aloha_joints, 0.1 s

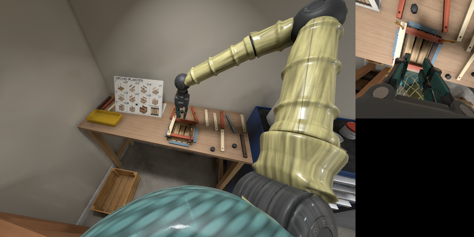R joints 134 49 26 117 106 54 -92, 644 -332 203, 1 0 -100, -64 -77 -1, 31. Torso joints 792. Base. Head -27 46. Camera 122 -38 782, 62 -32 -72, -45 -89 0
[2.342, 0.847, 0.454, 2.046, 1.841, 0.945, -1.612, 0.28, 0.792, 0.000, 0.000, 0.000, -0.472, 0.803]

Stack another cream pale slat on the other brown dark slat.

[2.438, 0.971, 0.352, 2.115, 1.772, 0.982, -1.647, 0.28, 0.792, 0.000, 0.000, 0.000, -0.471, 0.803]
